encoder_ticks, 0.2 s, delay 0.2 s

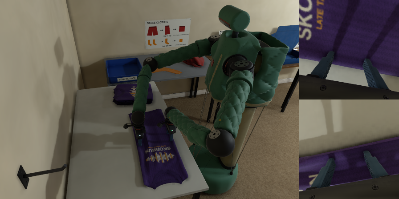R joints 78 -4 -104 75 -100 74 -107, 701 307 26, 0 0 -100, 17 -99 0, 62. L joints 76 63 -112 133 60 -70 86, 486 270 27, 0 0 -100, 17 -99 0, 63. Torso joints 737. Base. Camera 672 1310 1068, -4 -82 -57, -100 4 0
2930,2000,864,2906,915,2894,828,62,2915,2764,773,3559,2730,1249,3030,63,737,0,0,2048

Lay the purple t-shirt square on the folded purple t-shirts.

2924,1998,860,2901,911,2888,827,62,2905,2761,772,3551,2721,1256,3030,63,737,0,0,2048
